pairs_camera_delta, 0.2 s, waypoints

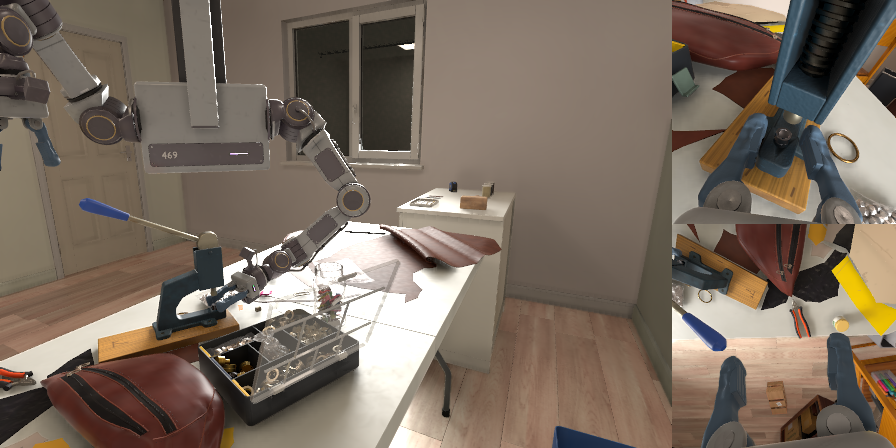R -473 -95 570, 1 97 23, -26 23 -94, 72. L -269 177 857, -66 42 -62, -73 -15 67, 30. Base. Camera 363, -1 -97 -23

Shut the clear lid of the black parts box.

L: position x=+5 y=-2 z=+6 | base forward=+0 left=+0 turn_left=+0.0
